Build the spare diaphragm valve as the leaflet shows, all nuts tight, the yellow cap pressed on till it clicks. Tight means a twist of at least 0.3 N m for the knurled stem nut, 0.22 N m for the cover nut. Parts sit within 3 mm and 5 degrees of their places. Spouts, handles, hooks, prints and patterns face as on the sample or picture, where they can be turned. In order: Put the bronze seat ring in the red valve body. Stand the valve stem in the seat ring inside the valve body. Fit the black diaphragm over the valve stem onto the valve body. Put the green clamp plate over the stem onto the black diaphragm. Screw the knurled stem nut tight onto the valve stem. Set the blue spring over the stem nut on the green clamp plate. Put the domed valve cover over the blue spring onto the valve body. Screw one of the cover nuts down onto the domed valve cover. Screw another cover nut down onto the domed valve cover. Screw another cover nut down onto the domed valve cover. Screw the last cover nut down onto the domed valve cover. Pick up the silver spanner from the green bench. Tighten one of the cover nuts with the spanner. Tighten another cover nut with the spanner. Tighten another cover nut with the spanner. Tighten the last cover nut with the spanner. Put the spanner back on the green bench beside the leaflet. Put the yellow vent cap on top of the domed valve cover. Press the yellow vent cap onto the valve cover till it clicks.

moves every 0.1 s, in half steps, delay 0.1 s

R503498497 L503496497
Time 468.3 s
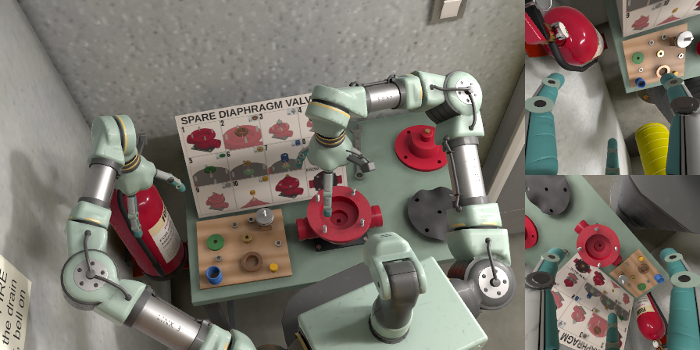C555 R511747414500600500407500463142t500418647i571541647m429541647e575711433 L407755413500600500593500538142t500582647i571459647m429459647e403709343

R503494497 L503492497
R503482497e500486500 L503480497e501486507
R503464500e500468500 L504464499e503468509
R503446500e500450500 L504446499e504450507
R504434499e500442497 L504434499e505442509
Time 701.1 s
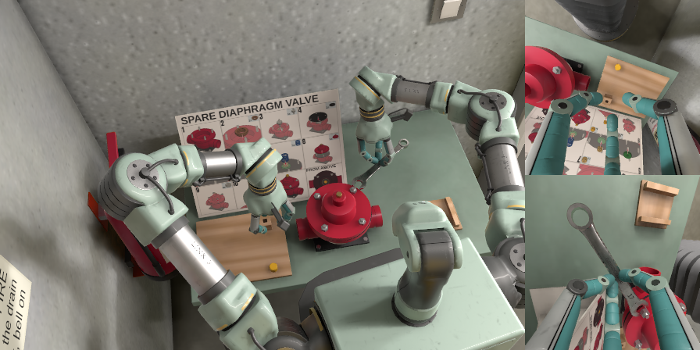C555 R546795460513597480467485407004t500495645i516510647m494503646e598728434 L475773406500600500444500417034t500525647i522488646m479488647e427677368

hold
R499496493
R504498493
R507498490500504500500
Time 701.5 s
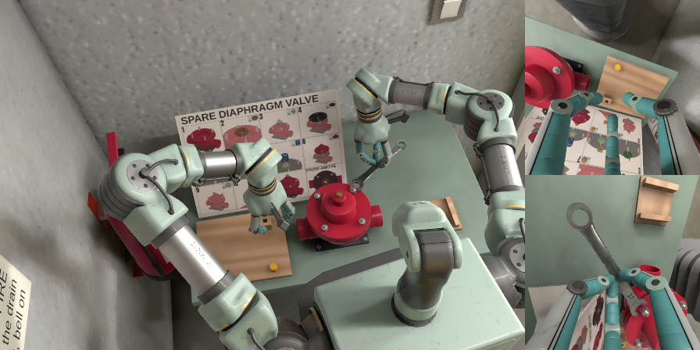C555 R545795460514597480466485407004t500495645i516509647m495503646e597729435 L475773406500600500444500417034t500525647i522488646m479488647e427677368

R513498485500516500500i462478466
R519496479500528500500
R523496472500536500500
R522496471500536500500
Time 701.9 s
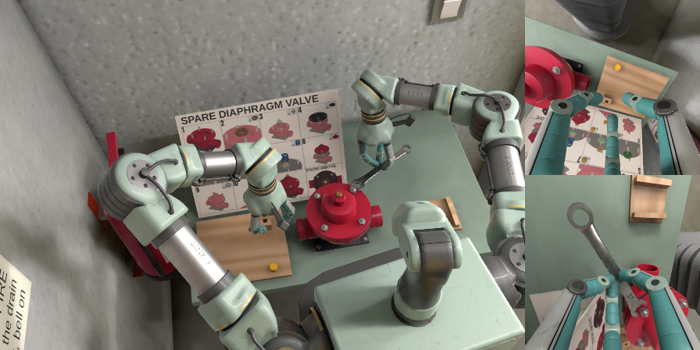C555 R547795457511597479457485411004t500495645i516509647m495503646e600730434 L475773406500600500444500417034t500525647i522488646m479488647e427677368

R515498478500524500500
R506498486500512500500
R496498493
hold
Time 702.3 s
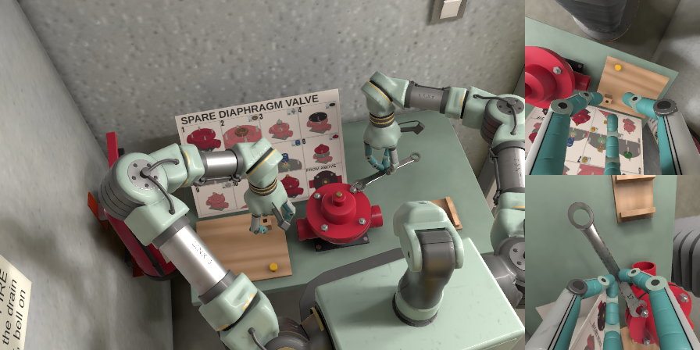C555 R550795454508597477445486418004t500495645i516509647m494503646e606731433 L475773406500600500444500417034t500525647i522488646m479488647e427677368

R493496496
R494496494
hold
hold
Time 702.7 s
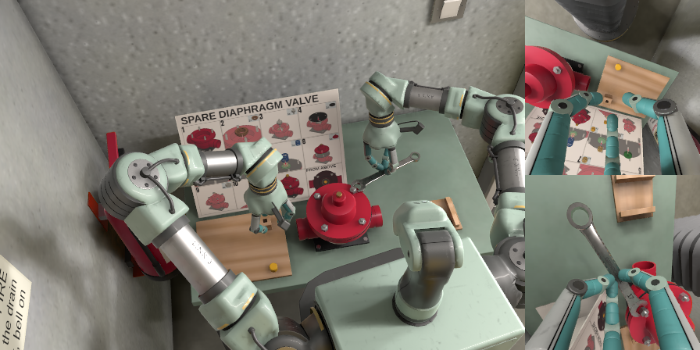C555 R550795454508597477445486418004t500495645i516509647m495502646e606732433 L475773406500600500444500417034t500525647i522488646m479488647e427677368

R500496500
R503496506499498501500
R498496516500486500500
R491496525500474500500
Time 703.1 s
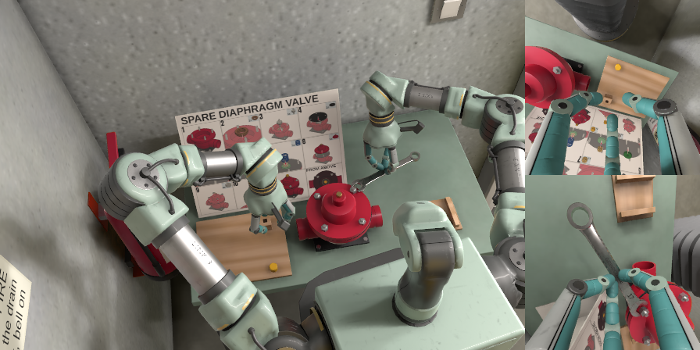C555 R550795455508597477445485418003t500495645i516509647m495503646e606731433 L475773406500600500444500417034t500525647i522488646m479488647e427677368

R481496529500462500500
R477498528500462500500
R483498517500472500500
hold
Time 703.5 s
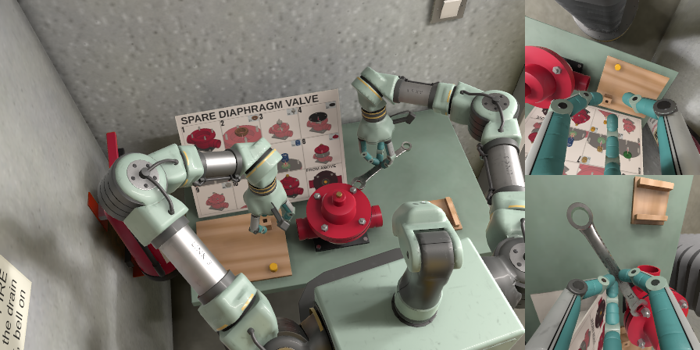C555 R547795460513597478463484408003t500495645i516509647m495503646e599729434 L475773406500600500444500417034t500525647i522488646m479488647e427677368

R500496500503496500500
hold
hold
hold
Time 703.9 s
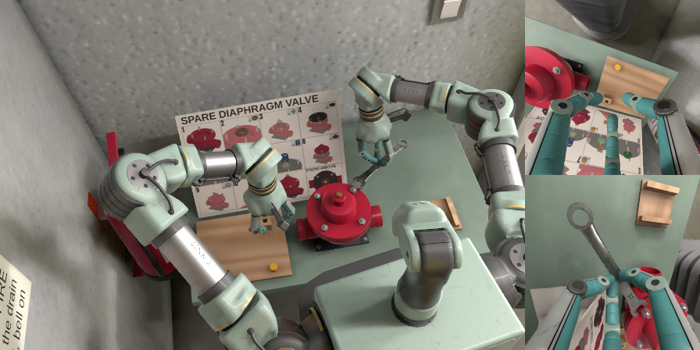C555 R546795461514597480467485407003t500495645i516509647m495503646e597728434 L475773406500600500444500417034t500525647i522488646m479488647e427677368

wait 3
R500498497
hold
hold
R504498490499510499500
R510498485496518498500
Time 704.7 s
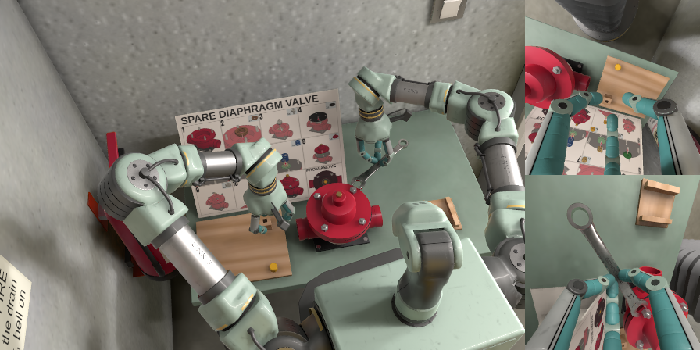C555 R546795461513597480467485407003t500495645i516509647m495503646e597728434 L475773406500600500444500417034t500525647i522488646m479488647e427677368

R518498478494528497500
R522498476493530496500
R520498475493530496500t500526481i464479470m534481467
R518498478494526497500t500521486i470483478m528484476
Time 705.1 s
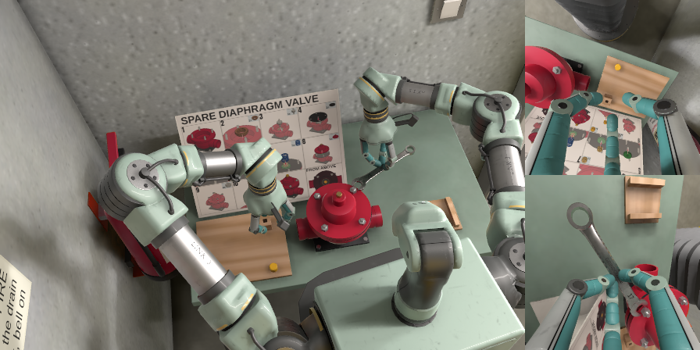C555 R549795458512596475452483414003t500496645i516509647m495503646e600730434 L475773406500600500444500417034t500525647i522488646m479488647e427677368

R508498482496518498500t500520487i471483479m527484477
R500498486
Rt500522486i469482477m529483475
Rt500524482i466480472m532482470
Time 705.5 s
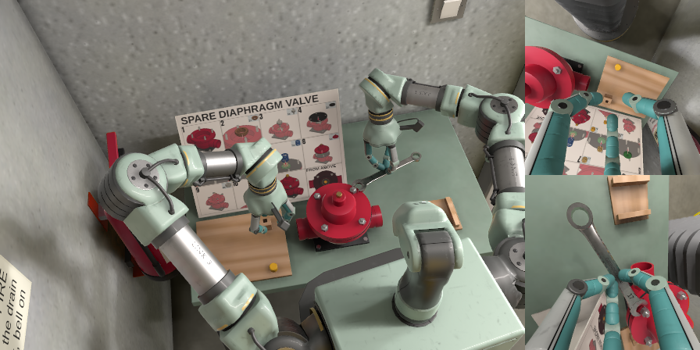C555 R550796455510595471443482420004t500495645i516509647m494503646e604731433 L475773406500600500444500417034t500525647i522488646m479488647e427677368

R502496493500502500500t500527480i463479469m535480466
R504496490500504500500t500528478i462478466m536480463
R510496482500516500500
R513496473500526500500
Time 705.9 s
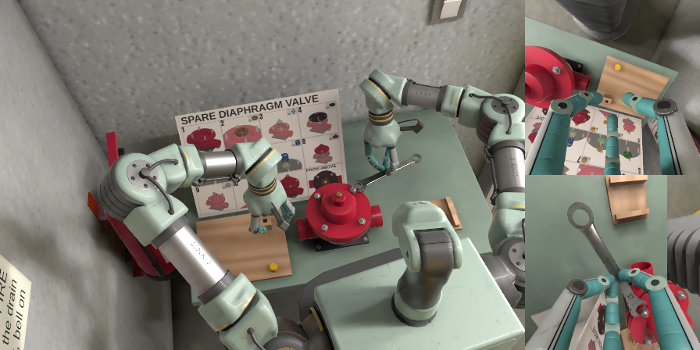C555 R551796454510595471442482421003t500496645i516510647m494503646e604731433 L475773406500600500444500417034t500525647i522488646m479488647e427677368

R516496468500534500500
R515496466500534500500
R510498476500524500500
R503498486
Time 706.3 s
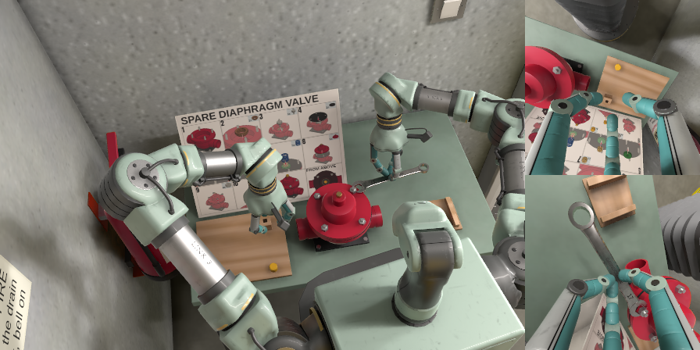C555 R553795449504595470428482433003t500496645i516510647m494503646e611734432 L475773406500600500444500417034t500525647i522488646m479488647e427677368

hold
R496496496500500500500
R496496496
hold
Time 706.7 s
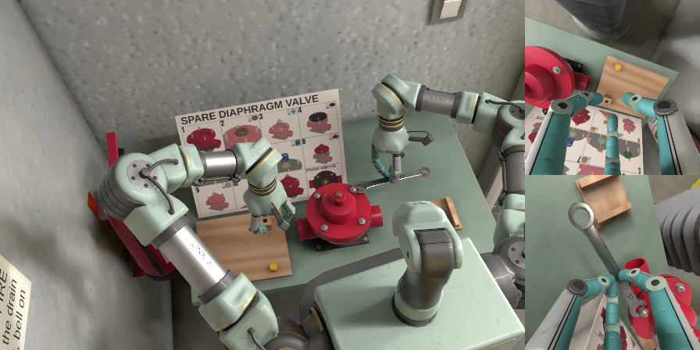C555 R553795448503595470426482436003t500496645i516510647m494503646e613735431 L475773406500600500444500417034t500525647i522488646m479488647e427677368

R499498499
hold
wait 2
R492496494
R485496490
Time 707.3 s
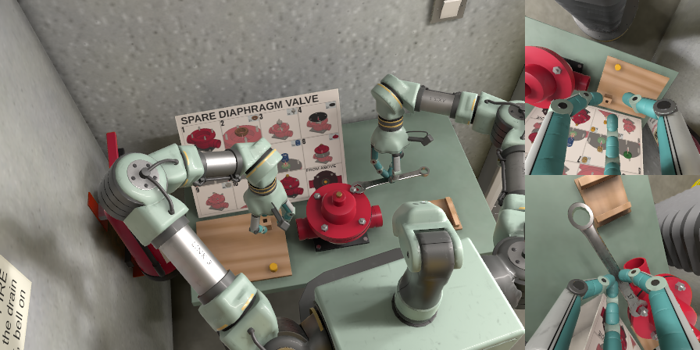C555 R553796448503595470426482436003t500496645i516510647m495503646e612735431 L475773406500600500444500417034t500525647i522488646m479488647e427677368

R479496487
R483498485500502500500
R493496481500514500500
R503496475500528500500
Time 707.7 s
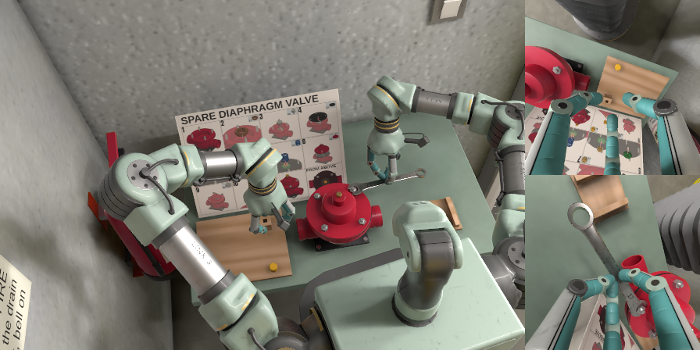C555 R550795447503595470426482436003t500496645i516510647m495503646e611735431 L475773406500600500444500417034t500525647i522488646m479488647e427677368

R505496468500536500500
R505498465500540500500
R502498465500540500500
R502496465500540500500
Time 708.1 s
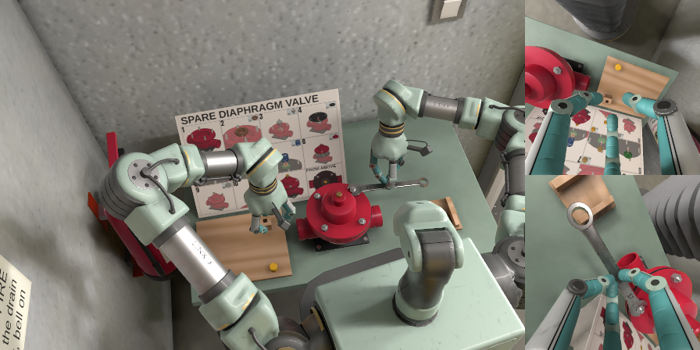C555 R551795443497595470415482450003t500495645i516509647m495503646e615738429 L475773406500600500444500417034t500525647i522488646m479488647e427677368

R499496465500538500500
R498496466500538500500
R497498467500536500500
R495498469500536500500
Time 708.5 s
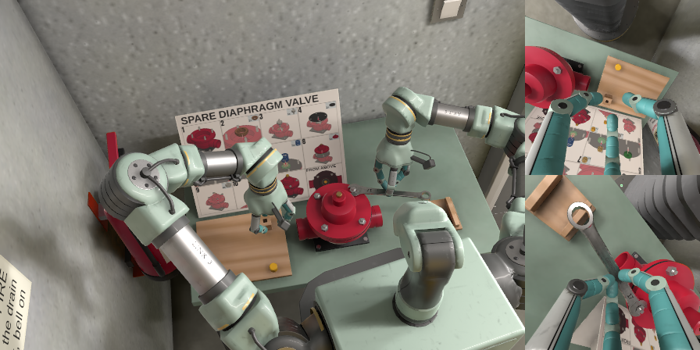C555 R551795438490595471406482471003t500495645i516509647m494503646e621743427 L475773406500600500444500417034t500525647i522488646m479488647e427677368

R492498469500534500500
R492498469500534500500
R492496472500532500500
R491498473500530500500e507528487
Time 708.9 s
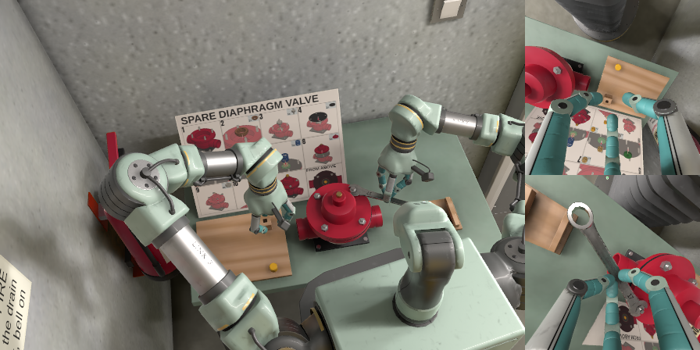C555 R550795433485595474402482492003t500495645i516509647m494503646e625746424 L475773406500600500444500417034t500525647i522488646m479488647e427677368

R491498476500528500500
R491498479500524500500
R493496484500516500500
hold
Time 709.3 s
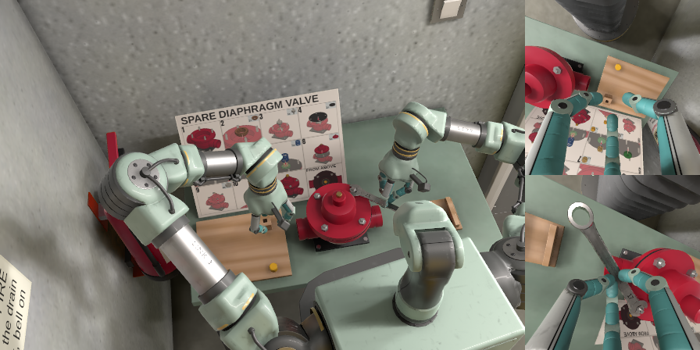C555 R549795429480595477402482509003t500495645i516509647m494503646e627751422 L475773406500600500444500417034t500525647i522488646m479488647e427677369

hold
hold
hold
R495498491500508500500
R490498484500518500500
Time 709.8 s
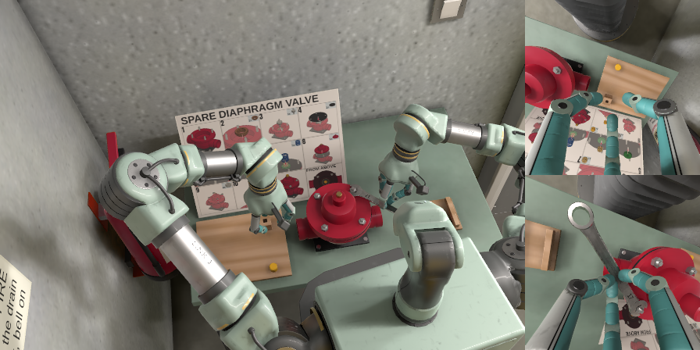C555 R549795428479595477402482512003t500496645i516510647m494503646e627751421 L475773406500600500444500417034t500525647i522488646m479488647e427677369

R489498480500524500500
R489498480501522499500
R492498486500514500500
hold
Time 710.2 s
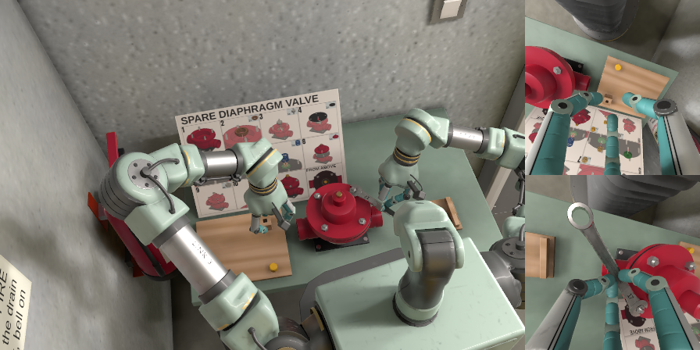C555 R548795427477595479404482522003t500496645i516509647m494503646e627753420 L475773406500600500444500417034t500525647i522488646m479488647e427677369

R499498496500502500500
hold
hold
R501496501500494500500
R503496506500488500500
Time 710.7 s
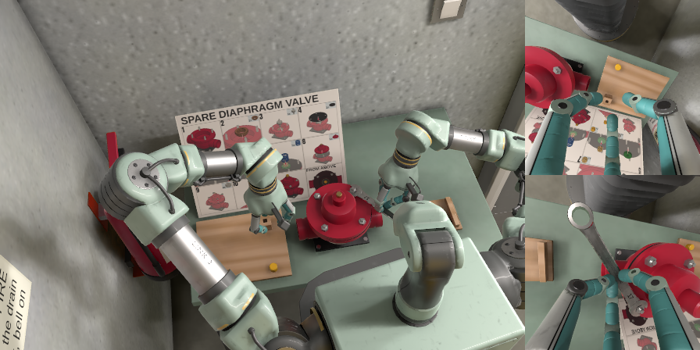C555 R547795426476595481405482527003t500496645i516509647m494503646e627754420 L475773406500600500444500417034t500525647i522488646m479488647e427677369

R503496503
R501498499501498499500
R503498492
R507498490
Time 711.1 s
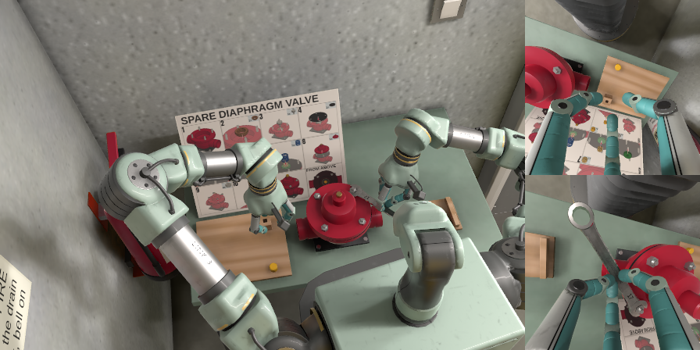C555 R547795426477595479404482522003t500496645i516510647m494503646e627753421 L475773406500600500444500417034t500525647i522488646m479488647e427677369

R517496486
R522496485
R524496485
R520496489500496500500
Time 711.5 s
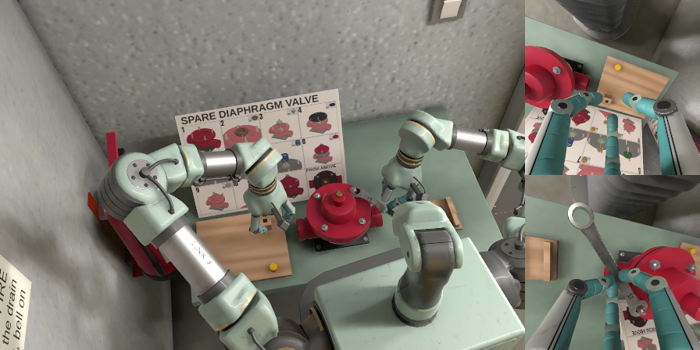C555 R549795425477595480404482523003t500496645i516510647m494503646e630753419 L475773406500600500444500417034t500525647i522488646m479488647e427677369

R520494503500486500500
R519490520500472500500
R522490540500458500500
R521492551500448500500
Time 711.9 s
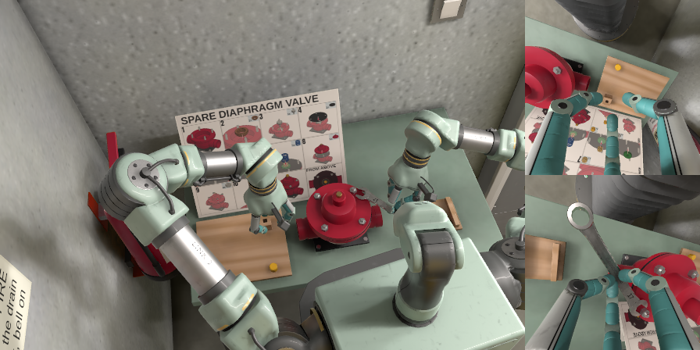C555 R553795425479595479403482517003t500496645i516510647m495503646e632751418 L475773406500600500444500417034t500525647i522488646m479488647e427677369

R520494558500440500500
R515494563500436500500
R508494567500430500500
R500494569500428500500
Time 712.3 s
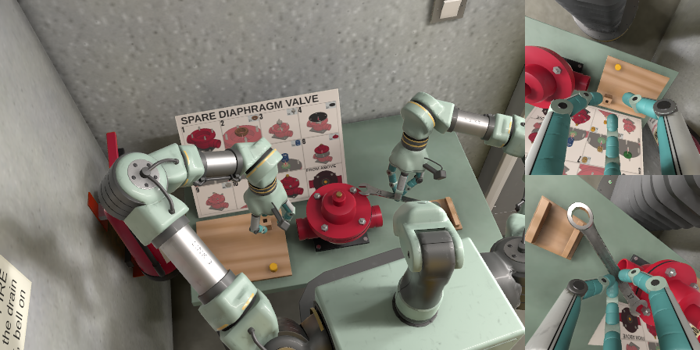C555 R557794435487595472403482484003t500496645i516510647m495503646e629744422 L475773406500600500444500417034t500525647i522488646m479488647e427677369

R491494566501426499500
R483494563503428500500
R477496555503432500500
R475496549501438501500
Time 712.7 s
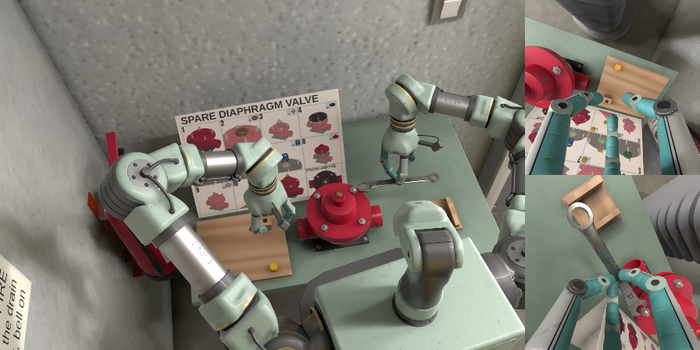C555 R557794447500595469419482445003t500496645i516510647m495503646e618736429 L475773406500600500444500417034t500525647i522488646m479488647e427677369

R474498539500446500500
R474498530500454500500
R478502521501466499500
R486502514503476500500
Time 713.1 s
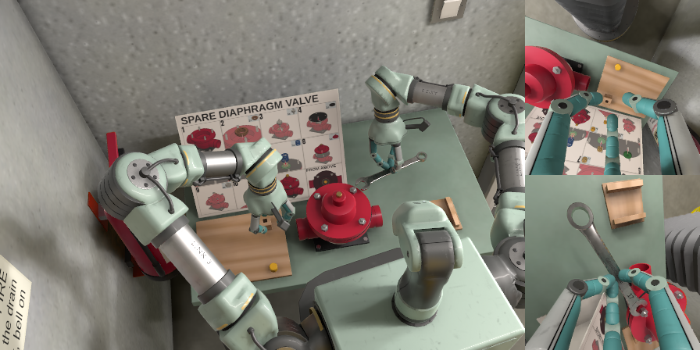C555 R553794454509595470440481422003t500496645i516510647m495503646e606731433 L475773406500600500444500417034t500525647i522488646m479488647e427677369

R494502506
hold
R500498497
hold
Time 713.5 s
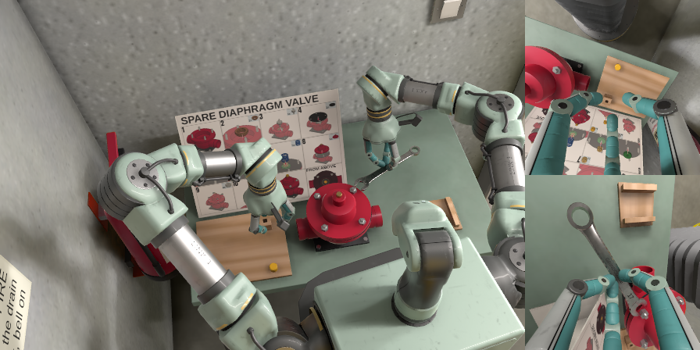C555 R551795457513595473451482415003t500496645i516510647m495503646e602730434 L475773406500600500444500417034t500525647i522488646m479488647e427677368

hold
R494500500499498501500
R491502503494498503500
R487504501
R489500497
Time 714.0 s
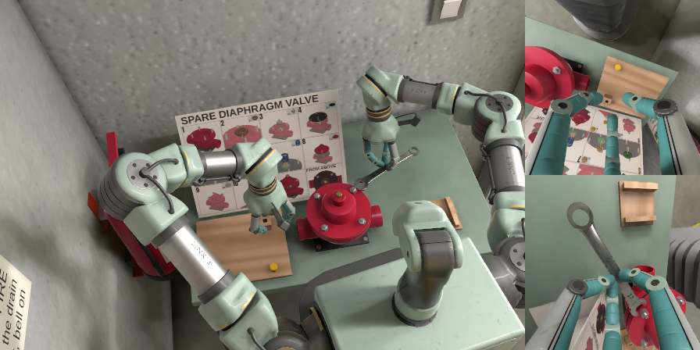C555 R550795457512595472452481414003t500496645i516510647m495503646e601730434 L475773406500600500444500417034t500525647i522488646m479488647e427677368

R493498493
R497496491
R503496492
R506496489500504500500
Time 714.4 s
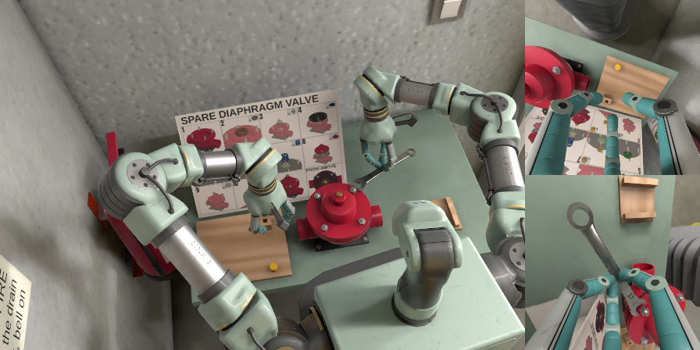C555 R549796457512595470452479415003t500496645i516510647m495503646e599730434 L475773406500600500444500417034t500525647i522488646m479488647e427677368

R512496483500516500500
R516498476500528500500
R521498469500536500500
R518496469500536500500
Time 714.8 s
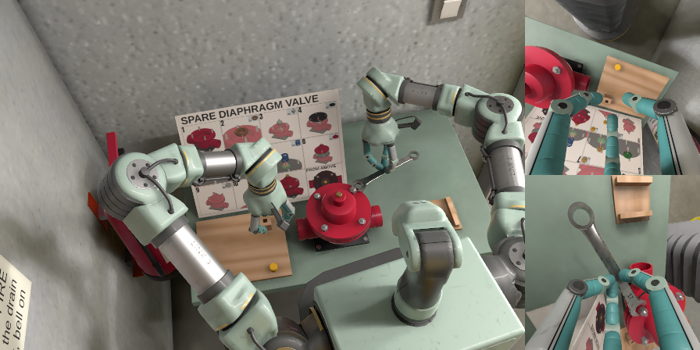C555 R550796455510595470446480419003t500496645i516510647m494503646e603731433 L475773406500600500444500417034t500525647i522488646m479488647e427677368

R513496476500524500500
R505496487
R499498493
R494498494
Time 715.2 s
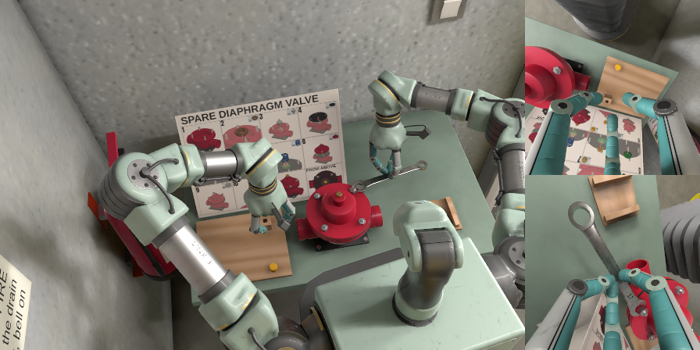C555 R552795451504595469433480429003t500496645i516510647m494503646e609734432 L475773406500600500444500417034t500525647i522488646m479488647e427677368

hold
hold
R500496497
hold
hold
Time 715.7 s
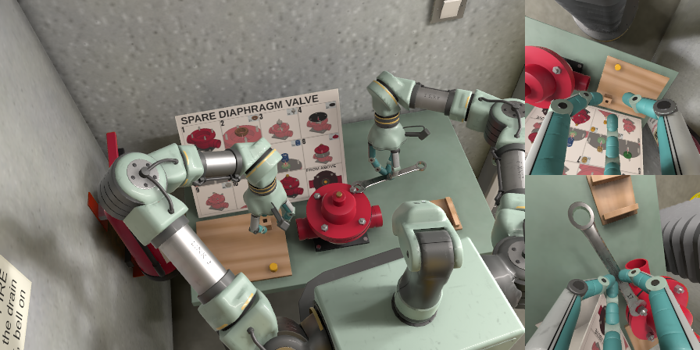C555 R552795451505595469433480429003t500496645i516510647m494503646e609734432 L475773406500600500444500417034t500525647i522488646m479488647e427677368

R494498494
R488498490
R482498487
R483496485500502500500
R493496481500512500500
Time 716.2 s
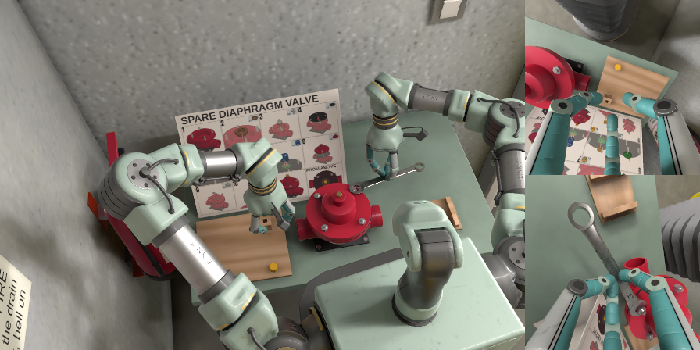C555 R550796450505595469433480429003t500496645i516510647m494503646e608734432 L475773406500600500444500417034t500525647i522488646m479488647e427677368

R505496476500524500500
R512496472500534500500
R512496469500536500500
R509498469500536500500
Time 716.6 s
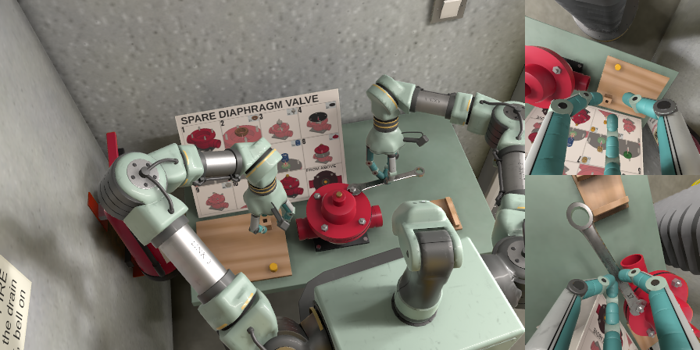C555 R549795448502595468427480434003t500496645i516509647m494503646e611736431 L475773406500600500444500417034t500525647i522488646m479488647e427677369

R508498468500534500500
R506498469500534500500
R505496470500532500500
R504498472500530500500
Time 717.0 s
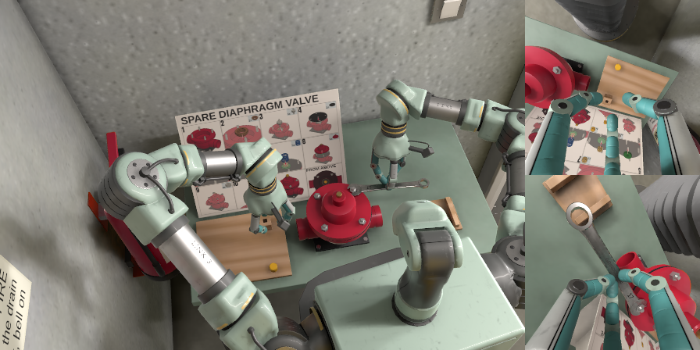C555 R551795443495595469414480453003t500496645i516509647m494503646e617740429 L475773406500600500444500417034t500525647i522488646m479488647e427677368

R502498473500526500500
hold
hold
hold
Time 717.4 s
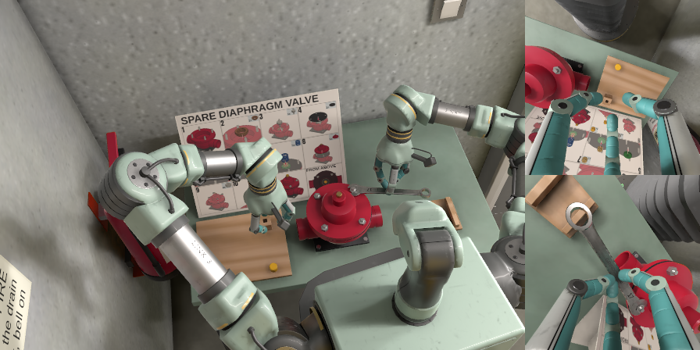C555 R551795439490595470408480467003t500496645i516509647m494503646e621743427 L475773406500600500444500417034t500525647i522488646m479488647e427677368

hold
hold
R500498500500492500500
R498498507500484500500
hold
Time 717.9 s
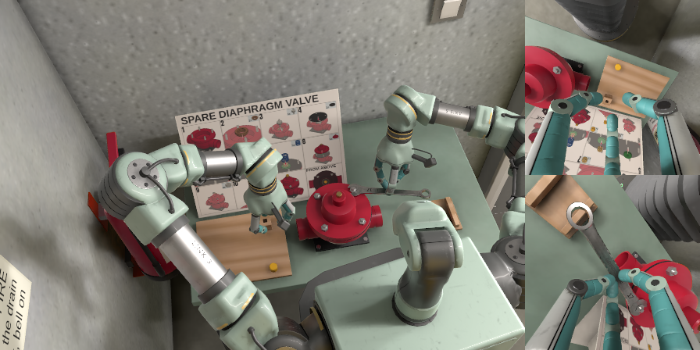C555 R551796439490595470409479465003t500496645i516510647m494503646e621743427 L475773406500600500444500417034t500525647i522488646m479488647e427677368

R501496501500494500500
R506496497
R513496499500502500500
R520496500
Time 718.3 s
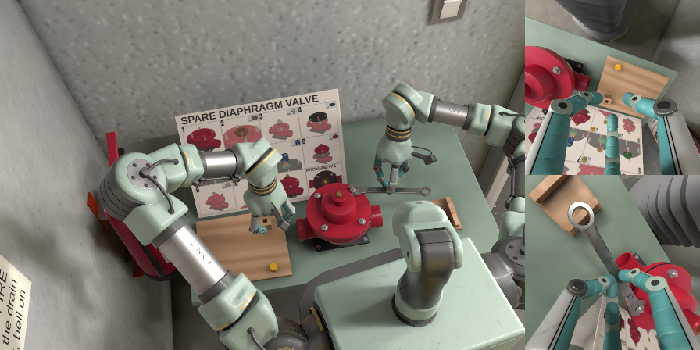C555 R552795440491595469410479462003t500496645i516510647m494503646e620742427 L475773406500600500444500417034t500525647i522488646m479488647e427677368

R525496501
R525496501
R524494502500498500500
R525484506500486500500
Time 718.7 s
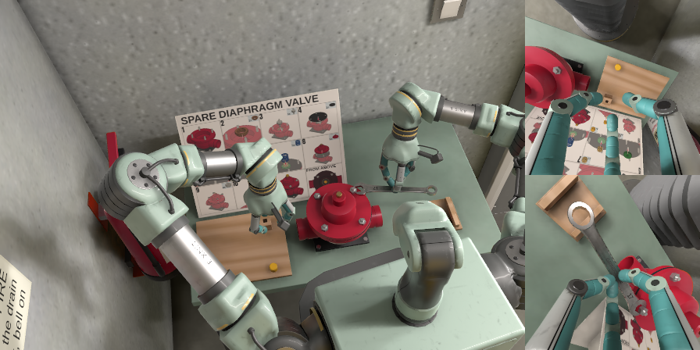C555 R556795441491595469410479462003t500496645i516510647m494503646e623741426 L475773406500600500444500417034t500525647i522488646m479488647e427677369

R528472509500472500500
R528468509500458500500
R525474503500448500500
R516484496501440499500
